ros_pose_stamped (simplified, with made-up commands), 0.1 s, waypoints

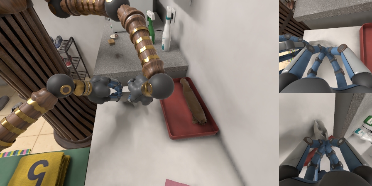R 554 -54 934, 34 66 -67, 49 49 72, 1, tips 0 -13 175, 11 1 174, -1 8 173, -10 -2 173. L 636 -32 934, -54 45 -72, 42 88 24, 2, tips 0 10 174, 11 2 175, 0 -11 174, -12 3 175. Base. Camera 834 -444 1419, -26 62 -74, 94 33 -5
right_pose: {position: {x: 0.5544, y: -0.0539, z: 0.9345}, orientation: {x: 0.309, y: 0.860, z: 0.402, w: 0.052}}
right_gripper: {position: 0.0014}
right_thumb: {thumb_x: 0.0000, thumb_y: -0.0127, thumb_z: 0.1752}
right_index: {index_x: 0.0108, index_y: 0.0008, index_z: 0.1741}
right_middle: {middle_x: -0.0009, middle_y: 0.0083, middle_z: 0.1730}
right_ring: {ring_x: -0.0097, ring_y: -0.0025, ring_z: 0.1733}
left_pose: {position: {x: 0.6357, y: -0.0324, z: 0.9343}, orientation: {x: -0.163, y: -0.912, z: -0.188, w: 0.327}}
left_gripper: {position: 0.0017}
left_thumb: {thumb_x: 0.0000, thumb_y: 0.0103, thumb_z: 0.1738}
left_index: {index_x: 0.0108, index_y: 0.0016, index_z: 0.1747}
left_middle: {middle_x: 0.0003, middle_y: -0.0111, middle_z: 0.1742}
left_ring: {ring_x: -0.0123, ring_y: 0.0035, ring_z: 0.1746}
base: {forward: 0.0000, left: 0.0000, turn_left: 0.000}

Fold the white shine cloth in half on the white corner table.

right_pose: {position: {x: 0.5600, y: -0.0710, z: 0.9256}, orientation: {x: 0.307, y: 0.867, z: 0.389, w: 0.060}}
right_gripper: {position: 0.0001}
right_thumb: {thumb_x: 0.0000, thumb_y: 0.0000, thumb_z: 0.1672}
right_index: {index_x: -0.0077, index_y: 0.0001, index_z: 0.1619}
right_middle: {middle_x: 0.0004, middle_y: -0.0085, middle_z: 0.1617}
right_ring: {ring_x: 0.0073, ring_y: -0.0004, ring_z: 0.1620}
left_pose: {position: {x: 0.6415, y: -0.0488, z: 0.9250}, orientation: {x: -0.166, y: -0.918, z: -0.171, w: 0.317}}
left_gripper: {position: 0.0000}
left_thumb: {thumb_x: 0.0000, thumb_y: 0.0006, thumb_z: 0.1676}
left_index: {index_x: -0.0088, index_y: -0.0001, index_z: 0.1614}
left_middle: {middle_x: -0.0003, middle_y: 0.0077, middle_z: 0.1620}
left_ring: {ring_x: 0.0077, ring_y: -0.0004, ring_z: 0.1612}
